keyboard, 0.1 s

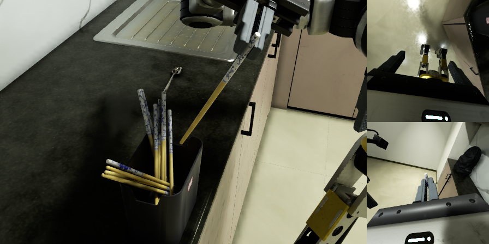R 75 206 434, -25 26 -93, -91 -39 14, 6. L 251 300 367, 0 100 0, -46 0 89, 110. Camera 596, 1 59 81, 100 -1 0

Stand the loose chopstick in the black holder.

R> d3 f10 s4 k2 q1 j1 x5
